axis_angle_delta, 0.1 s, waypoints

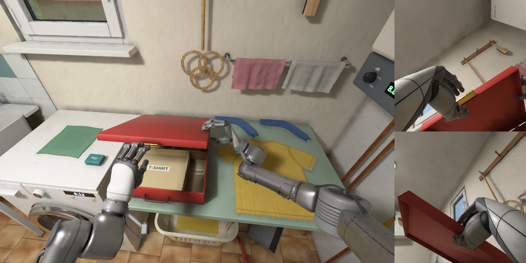R 699 35 232, -3 100 -7, 46 8 88, 15, tips 16 32 134, 25 62 135, 7 63 135, -11 63 132. L 500 207 286, 95 -8 -29, -29 2 -96, 34, tips 14 -26 134, 24 -76 136, 7 -76 135, -11 -77 131. Base. Head 6 40. Camera 139 9 708, 76 8 -65, 10 -99 0

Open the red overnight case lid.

right position: 0.2 0.0 0.4; rotation: -0.83 -0.55 0.08 0.7; gripper: 0.1; thumb: 0.1 1.6 -0.5; index: -0.1 -0.9 -0.3; middle: 0.0 -0.4 -0.2; ring: 0.0 -0.5 -0.1
left position: 0.0 0.0 0.0; rotation: -0.21 0.91 0.36 0.2; gripper: 3.5; thumb: 0.0 0.0 0.0; index: 0.0 -0.1 0.0; middle: 0.0 -0.1 0.0
base: -0.1 -0.1 0.0
head: -0.1 0.1
